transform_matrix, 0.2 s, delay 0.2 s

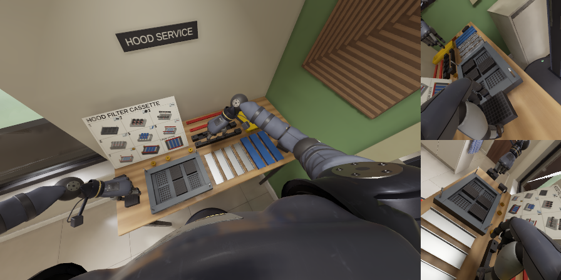R 476 -169 138, 0 0 -100, -7 100 0, 42, tips 15 8 124, 15 86 125, 6 44 74, -10 40 66, -22 39 60. L 336 278 86, -3 4 -100, -2 100 4, 32, tips 15 -14 124, 15 -79 125, 6 -43 65, -9 -40 58, -21 -41 53. Base. Head -18 58. Camera 115 -21 747, 50 -16 -85, -31 -95 0
right matrix: -0.997 -0.073 0.003 0.476 -0.073 0.997 -0.003 -0.169 -0.003 -0.003 -1.000 0.138; gripper: 0.042; thumb: 0.015 0.008 0.124; index: 0.015 0.086 0.125; middle: 0.006 0.044 0.074; ring: -0.010 0.040 0.066; little: -0.022 0.039 0.060
left matrix: -0.999 -0.019 -0.033 0.336 -0.021 0.999 0.040 0.278 0.033 0.041 -0.999 0.086; gripper: 0.032; thumb: 0.015 -0.014 0.124; index: 0.015 -0.079 0.125; middle: 0.006 -0.043 0.065; ring: -0.009 -0.040 0.058; little: -0.021 -0.041 0.053
base: 0.000 0.000 0.000
head: -0.315 1.013

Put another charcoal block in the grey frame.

right matrix: -0.997 -0.073 0.003 0.476 -0.073 0.997 -0.002 -0.170 -0.003 -0.003 -1.000 0.138; gripper: 0.041; index: 0.015 0.085 0.125; middle: 0.006 0.044 0.075; ring: -0.010 0.041 0.066; little: -0.021 0.039 0.060
left matrix: -0.995 -0.061 -0.076 0.327 -0.067 0.995 0.079 0.182 0.071 0.083 -0.994 0.085; gripper: 0.017; thumb: 0.016 -0.030 0.122; index: 0.016 -0.064 0.123; middle: 0.006 -0.044 0.063; ring: -0.010 -0.042 0.056; little: -0.021 -0.042 0.051
head: -0.318 1.011
